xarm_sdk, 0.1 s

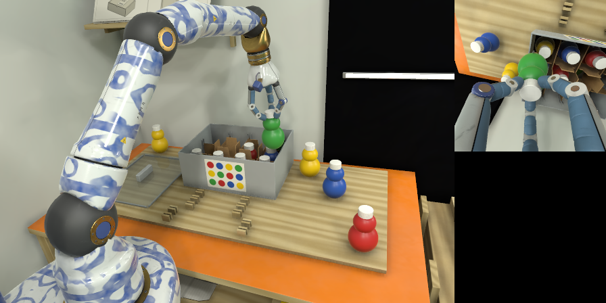R 622 -155 262, 9 -12 -99, 35 93 -9, 26, tips 0 -19 146, 18 11 146, -19 11 146. Base. Camera -252 -432 617, 80 39 -45, 39 -92 -9
arm.set_servo_cartesian([622.4, -154.6, 262.5, -175.0, 7.2, 160.1])
arm.set_gripper_position(154)
arm.move_thumb(0.0, -19.3, 146.2)
arm.move_index(18.4, 10.6, 146.5)
arm.move_middle(-19.1, 11.1, 146.2)
base.move(0.0, 0.0, 0.0)

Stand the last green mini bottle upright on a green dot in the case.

arm.set_servo_cartesian([638.3, -88.9, 261.3, -176.3, 10.1, 159.9])
arm.set_gripper_position(66)
arm.move_thumb(0.0, -8.3, 142.2)
arm.move_index(4.4, 2.6, 139.5)
arm.move_middle(-5.1, 3.1, 140.2)
